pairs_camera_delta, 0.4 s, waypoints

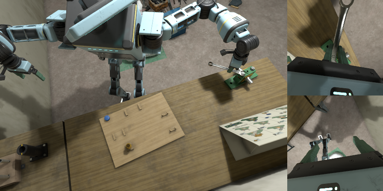R -590 -97 895, 8 42 90, -98 -11 14, 110. L 504 -154 982, 7 42 90, 43 -83 35, 18. Base. Camera 973, -8 -41 -91

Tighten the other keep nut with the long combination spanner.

R: position x=+0 y=+0 z=+0 | L: position x=+0 y=+1 z=-4 rotation rx=-0.1 ry=-0.6 rz=-1.6 grip=-10 | base forward=+0 left=+0 turn_left=+0.0
